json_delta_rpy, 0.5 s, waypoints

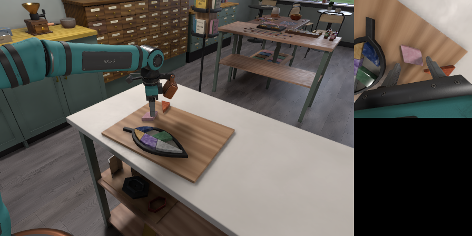R 727 -12 918, 0 0 -100, 64 77 0, 67. Camera 168 -626 1427, 63 54 -56, 66 -75 2

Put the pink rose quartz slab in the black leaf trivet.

{"arm": {"position": {"x": 0.3, "y": -0.3, "z": -17.8}}}
